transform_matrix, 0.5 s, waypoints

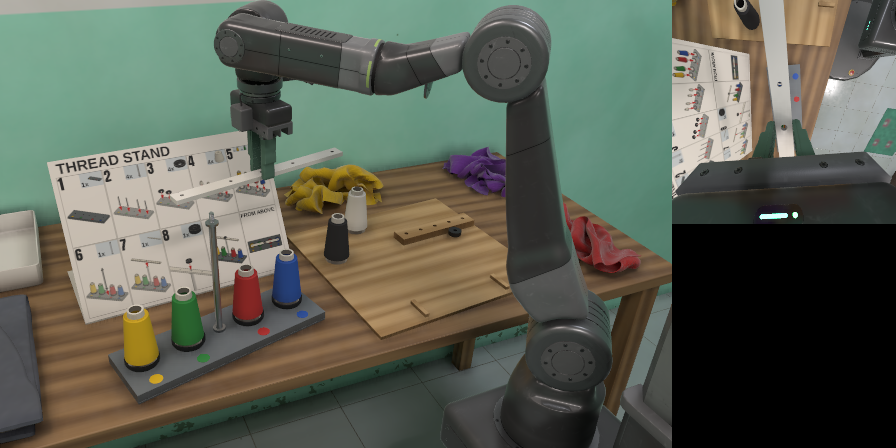R 454 339 315, 0 0 -100, -97 -24 0, 24. Base. Camera -488 649 777, 78 -37 -50, -41 -91 3
matrix: 0.237 -0.972 0.003 0.454 -0.972 -0.237 -0.005 0.339 0.005 -0.002 -1.000 0.315; gripper: 0.024
base: 0.000 0.000 0.000

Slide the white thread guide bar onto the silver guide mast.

matrix: 0.276 -0.961 0.002 0.438 -0.961 -0.276 0.000 0.431 0.001 -0.002 -1.000 0.287; gripper: 0.017
